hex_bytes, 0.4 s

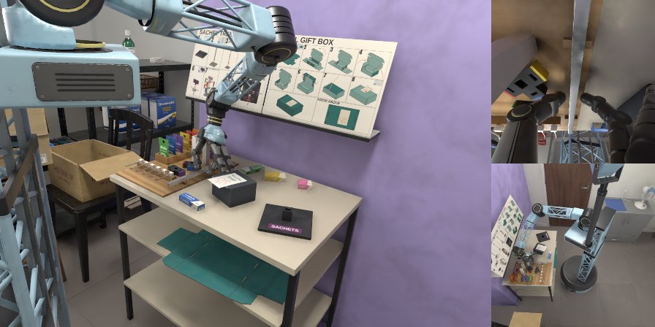R -134 513 1199, -18 94 -30, 81 -4 -59, 26, tips 0 -25 176, 30 125 157, 0 24 178, -30 125 157. Base. Camera 552, 3 37 93, 100 -7 0

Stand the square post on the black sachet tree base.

803800811800800800E298008477FF8008008008007BC7FF800800800800800800
